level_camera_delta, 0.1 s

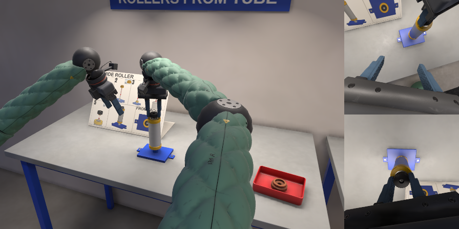R -78 440 957, 0 100 0, -99 0 12, 33. L -222 389 901, 29 93 25, 65 0 -76, 78. Base. Camera 633, 0 42 91, 100 1 0

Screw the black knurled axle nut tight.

R501500500500555500494 L500500500 B500500500
